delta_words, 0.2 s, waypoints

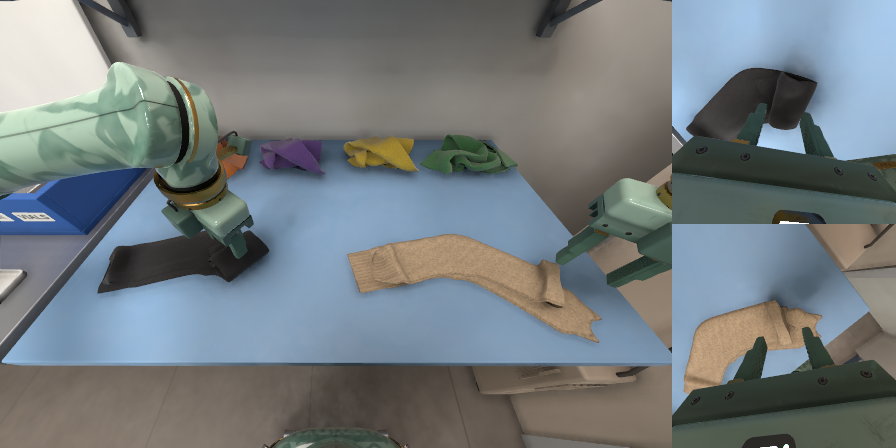R 363 282 159, 0 100 1, 82 0 -58, 50. L -180 302 218, -12 99 9, 81 15 -56, 48. Base. Head 0 50. Camera 1167, 0 77 64, 100 0 0

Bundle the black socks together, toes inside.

R right 0 L right 6 down 4 near 5 tipaway 4 tipleft 7 B500500500
